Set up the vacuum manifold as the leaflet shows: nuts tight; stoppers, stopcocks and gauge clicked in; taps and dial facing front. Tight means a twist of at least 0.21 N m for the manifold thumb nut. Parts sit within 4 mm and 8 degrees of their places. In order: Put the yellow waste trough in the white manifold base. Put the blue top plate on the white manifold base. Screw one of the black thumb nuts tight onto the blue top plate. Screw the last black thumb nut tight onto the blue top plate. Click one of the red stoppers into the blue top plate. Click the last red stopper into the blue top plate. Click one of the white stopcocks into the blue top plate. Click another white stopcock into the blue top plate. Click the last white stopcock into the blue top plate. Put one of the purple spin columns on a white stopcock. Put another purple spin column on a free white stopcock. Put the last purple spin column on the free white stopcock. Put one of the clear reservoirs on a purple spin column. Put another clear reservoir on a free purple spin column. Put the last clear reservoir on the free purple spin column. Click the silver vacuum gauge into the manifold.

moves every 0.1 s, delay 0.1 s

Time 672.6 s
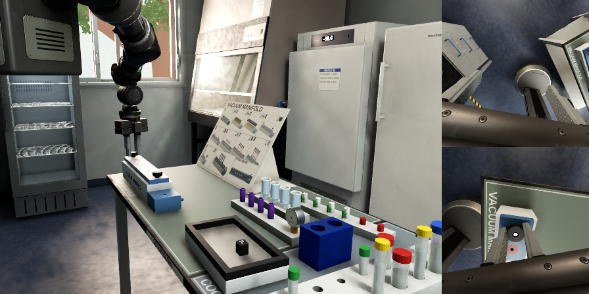C512 R421573559500600500573500568027e443479508 L320484566500600500596500471110e284394516

R499500499500565500500
R499500499500565500500
R499500499500564500500
R499500499500564500500
R498500499500565500500
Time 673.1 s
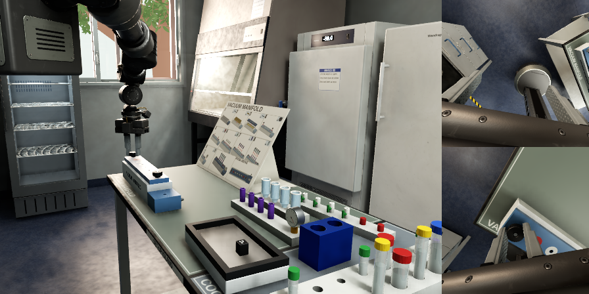C512 R421573559500600500594500465027e442483507 L321484566500600500596500471110e284394516

R498500499500565500500
R498500499500565500500
R498500499500565500500
R498500499500566500500
R498500499500565500500
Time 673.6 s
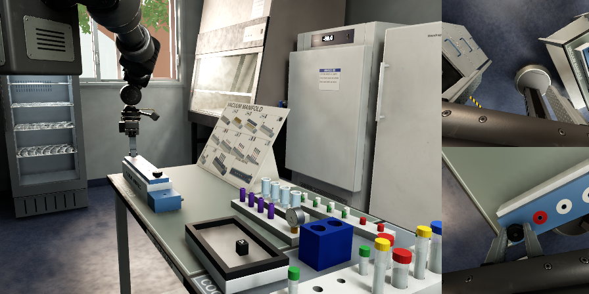C512 R421573559500600500511500401027e443486506 L321484566500600500596500471110e285394516

R498500500500565500500
R498500500500565500500
R498500500500565500500
R498500500500565500500
R498500500501564500500
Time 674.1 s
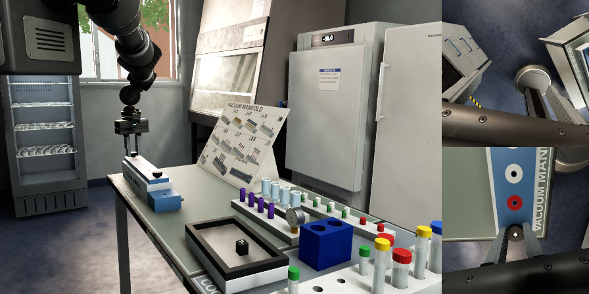C512 R421573558500600500416500446027e443489505 L321484566500600500596500471110e284394516

R498500500501561500514
R498500501501541500509
hold
R500500500500503500500
R501500500500496500500
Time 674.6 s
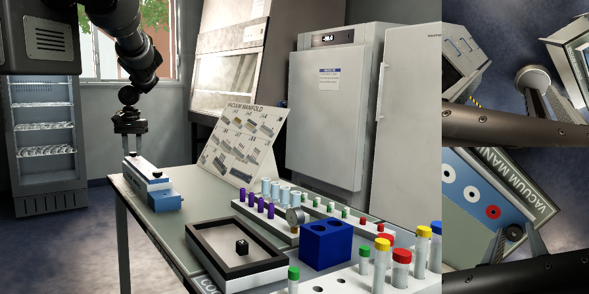C512 R420573558500600500401500511036e443491504 L320484566500600500596500471110e284394516

R501500500500476500500
R501500500500453500500
R500500500500439500500
R500499500500435500500
R500499500500434500500
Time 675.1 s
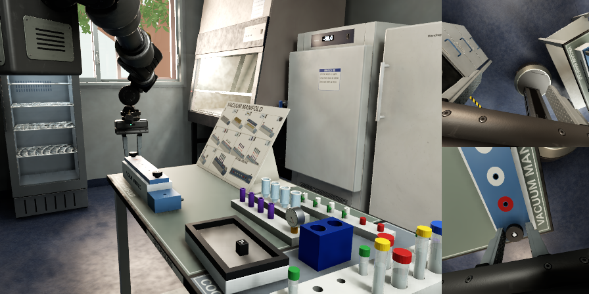C512 R421573558500600500413500451036e443490505 L321484566500600500596500471110e284394516

R500500500500435500500
R500500500500435500500
R500499500500435500500
R500499500500435500500
R500500500500435500500
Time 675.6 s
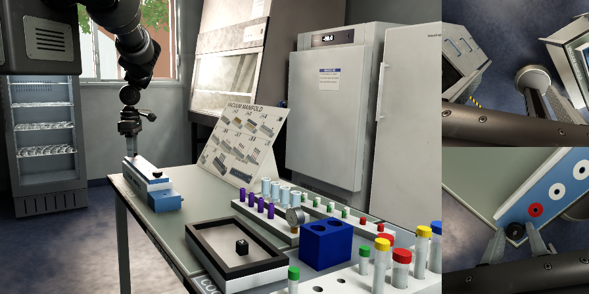C512 R421573558500600500505500400036e443487506 L321484566500600500596500471110e284394516

R500500500500435500500
R500500500500435500500
R501500500500435500500
R500500500500435500500
R500499500500435500500
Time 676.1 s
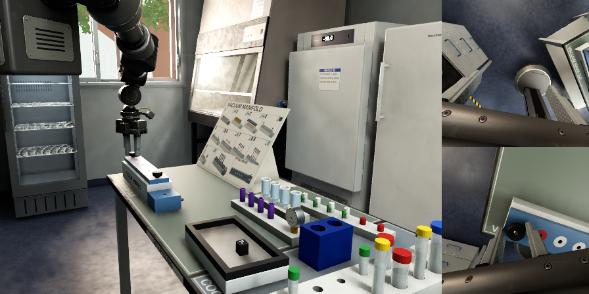C512 R421573559500600500591500460036e443485506 L320484566500600500596500471110e284394516

R500500500500435500500
R501499500500436500500
R500500500500435500500
R500500500500435500500
R500500500500435500500
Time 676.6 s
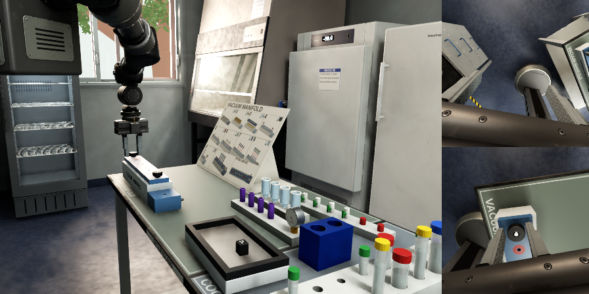C512 R421573559500600500577500564036e443481507 L320484566500600500596500471110e284394516

R500499500500435500500
R500499500500435500500
R500500500500436500500
R500500500500439500481
R500499500500460500500
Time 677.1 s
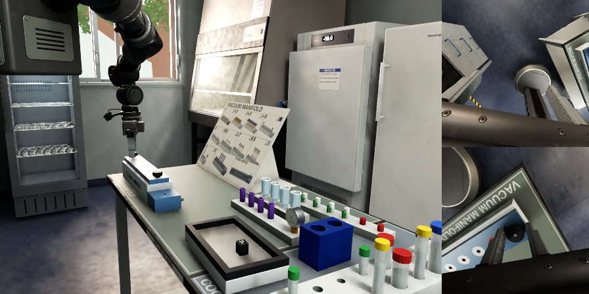C512 R421573559500600500478500598036e444475509 L320484566500600500596500471110e284394516

hold
R500500500500497500500
hold
hold
R500500500500525500500
R500500500500549500500
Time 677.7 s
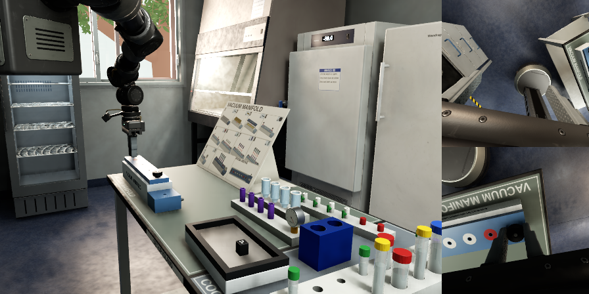C512 R421573558500600500454500589026e443473509 L320484566500600500596500471110e284394516

R500500500500563500500
R500500500500565500500
R500500500500565500500
R500500500500565500500
R500500499500565500500
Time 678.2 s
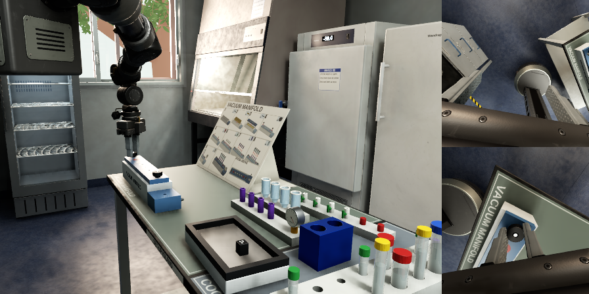C512 R421573559500600500547500588026e443479508 L320484566500600500596500471110e284394516

R499500499500565500500
R499500499500565500500
R499500499500565500500
R499500499500565500500
R499500499500564500500
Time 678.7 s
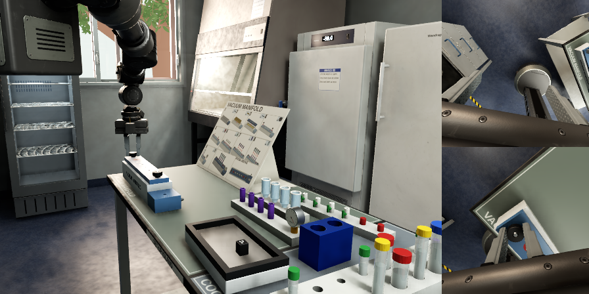C512 R421573559500600500600500497026e442483507 L321484566500600500596500471110e284394516

R498500499500564500500
R498500499500565500500
R498500499500566500500
R498500499500565500500
R498500499500565500500
